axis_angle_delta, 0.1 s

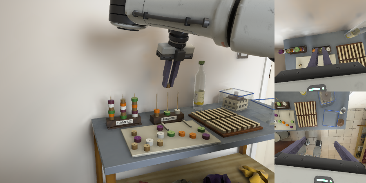R 422 -127 299, 0 0 -100, 0 -100 0, 128. L 605 249 164, 34 7 -94, 18 -98 0, 17. Base. Camera -153 477 343, 96 -13 -26, -14 -99 -1

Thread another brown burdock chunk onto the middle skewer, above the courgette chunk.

right position: 0.0 0.0 0.0
left position: 0.0 -0.1 -1.4; gripper: 1.4
